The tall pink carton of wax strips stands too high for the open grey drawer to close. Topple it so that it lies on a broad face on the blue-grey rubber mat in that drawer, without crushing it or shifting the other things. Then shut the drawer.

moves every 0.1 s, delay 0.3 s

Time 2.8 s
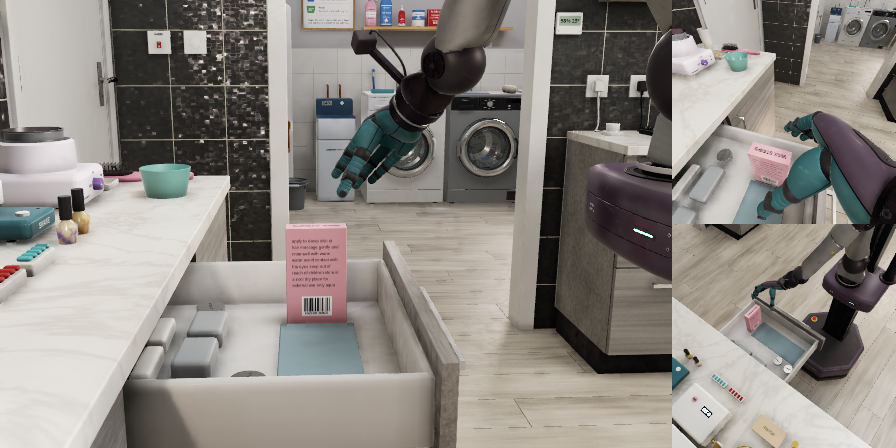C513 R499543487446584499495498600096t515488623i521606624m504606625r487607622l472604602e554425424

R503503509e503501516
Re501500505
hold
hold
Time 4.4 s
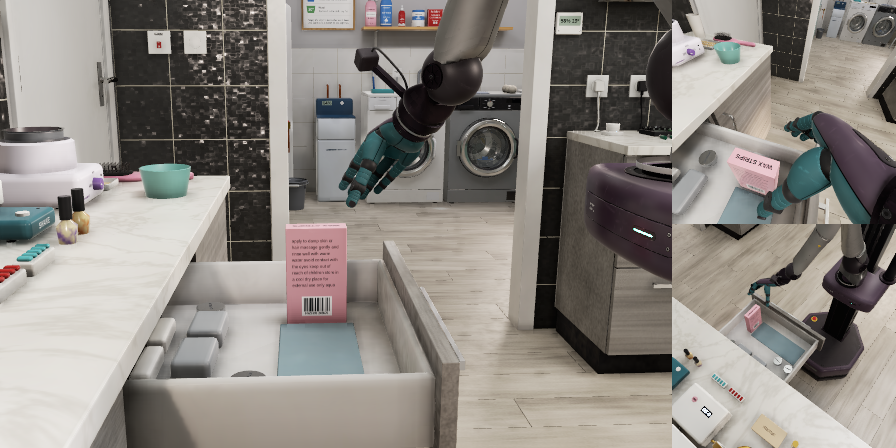C513 R501547494448585497494500600096t515488623i521606624m504606625r487607622l472604602e554426437

R468537495e460530513
R471534493e462529506
R480524487
R490513482
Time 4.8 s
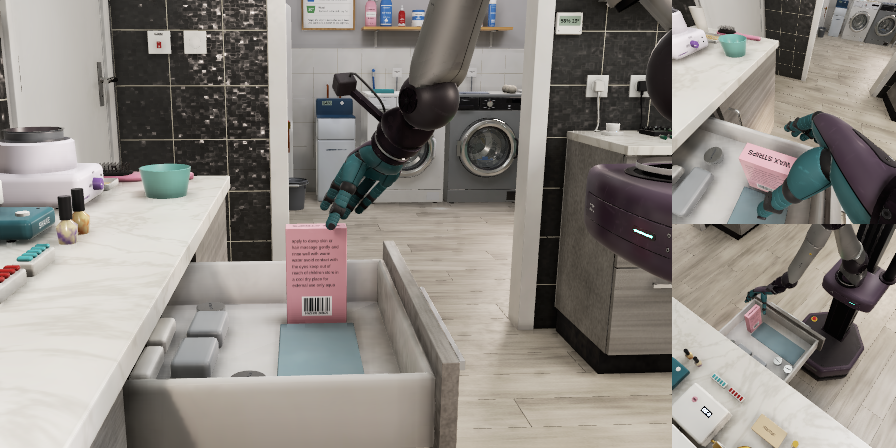C513 R491558493448586496493500600096t515488623i521606624m504606625r487607622l472604602e542434443

R498505479
R501501480
R502500482
R501499484
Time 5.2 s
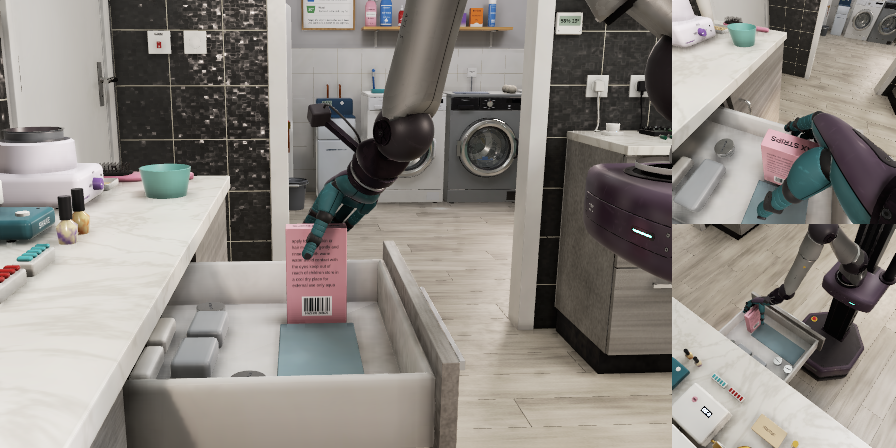C513 R486565487448585496493500600096t515488623i521606624m504606625r487607622l472604602e535439441

R501499484
R502499484
R502500484
R502500485
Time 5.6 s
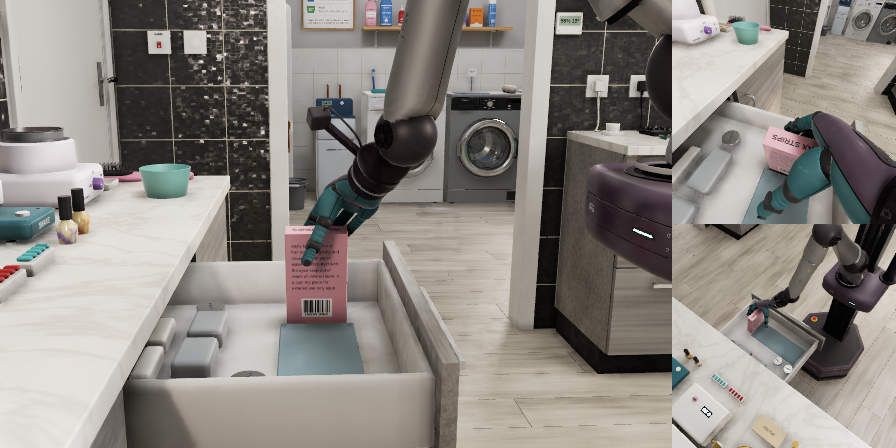C513 R486565481448586496493500600096t515488623i521606624m504606625r487607622l472604602e535439436

R501500490
hold
R501499499
hold
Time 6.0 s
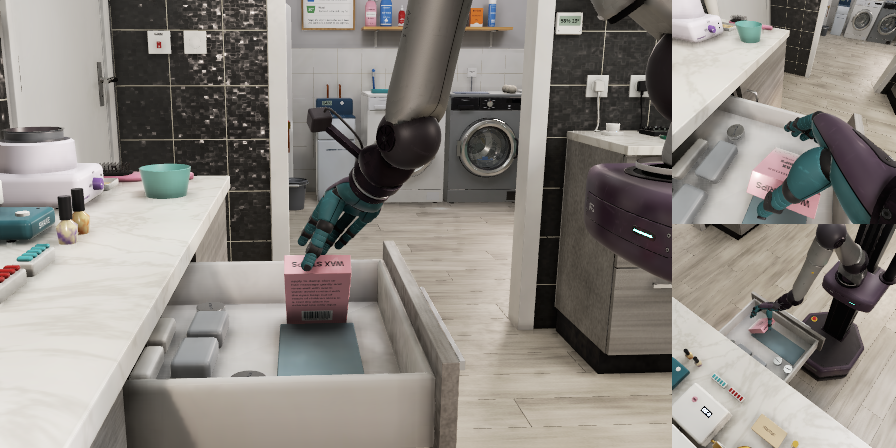C513 R487565476448585496493500600096t515488623i521606624m504606625r487607622l472604602e534438432

hold
R508498504500501500500
R516497509501503500500
R528495516502506500500
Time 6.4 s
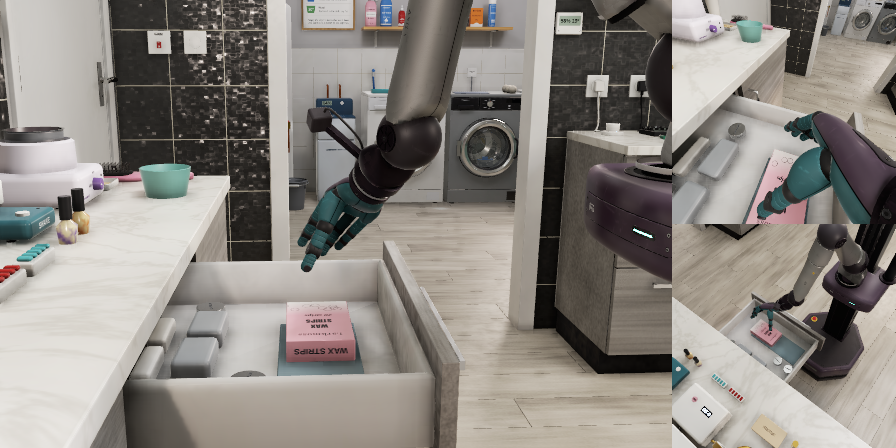C513 R487565476448586496493500600096t515488623i521606624m504606625r487607622l472604602e535438432

R537493522502508499500
R547491527503510499500
R553490531503512499500
R557489533503513499500e515491516
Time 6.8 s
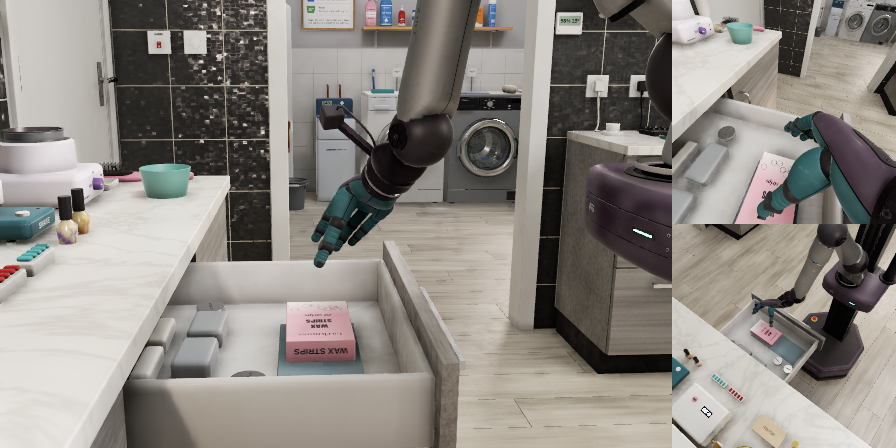C513 R495563481449586501499498600096t515488623i521606624m504606625r487607622l472604602e537437434

R558490533503513499500e516492518
R558491533504513499500e514494519
R557494532504513499500e509498520
R552502529504513499500
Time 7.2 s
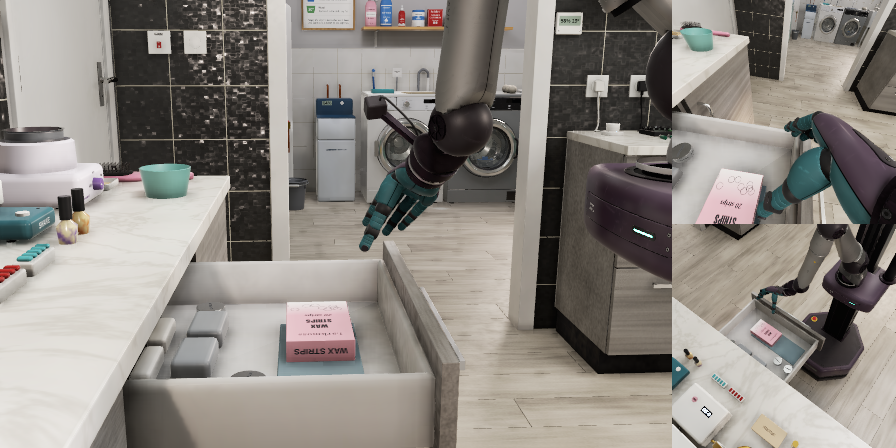C513 R513560492450586511514495599096t515488623i521606624m504606625r487607622l472604602e542433439

R545513525503513499500
R532527518503511499500
R519535511502509499500
R507537505502506499500
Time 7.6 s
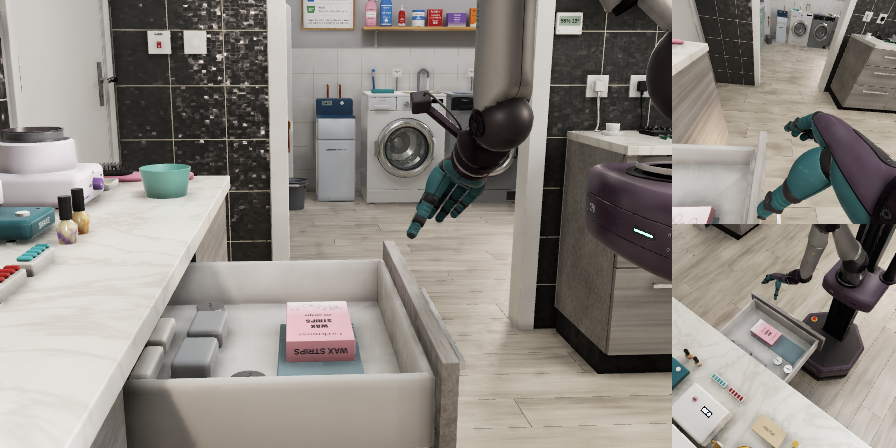C513 R532560503454586522529490595096t515488623i521606624m504606625r487607622l472604602e542435447

R500534502501504499500
R494527500
R490520500e485521504
R486513499e490512499
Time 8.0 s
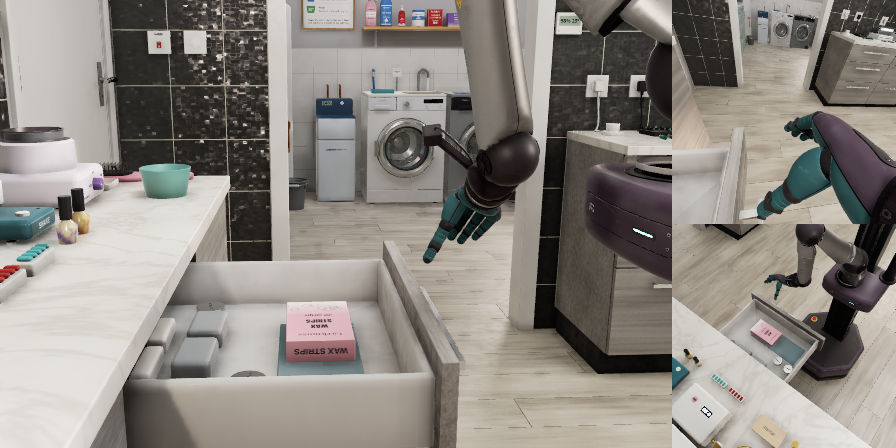C513 R536572507457586528537488592096t515488623i521606624m504606625r487607622l472604602e530449454

R484507499e494505495
R483502499
R482500498
R478500499500500501500
